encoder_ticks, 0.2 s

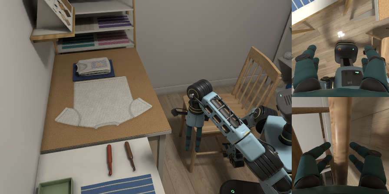R joints 18 38 -123 58 10 -84 7, 131 -543 181, 22 -90 -37, -9 36 -93, 44, tips 19 -31 131, 19 30 131, -19 31 131, -19 -31 131. L joints 144 11 -114 50 138 -116 129, 461 111 928, 0 0 -100, 0 -100 0, 112, tips 19 66 131, 19 -66 131, -19 -66 131, -19 66 131. Torso joints 297. Base. Camera 531 818 1640, 13 -79 -60, -99 -17 0
2250,2482,644,2703,2159,1097,2129,44,19,-31,131,19,30,131,-19,31,131,-19,-31,131,3683,2174,752,2620,3618,734,3515,112,19,66,131,19,-66,131,-19,-66,131,-19,66,131,297,0,0,2048

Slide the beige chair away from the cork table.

2251,2489,643,2704,2156,1109,2130,44,19,-30,132,19,30,131,-19,31,131,-19,-31,131,3682,2174,752,2620,3618,734,3515,112,19,66,131,19,-66,131,-19,-66,131,-19,66,131,297,0,0,2048
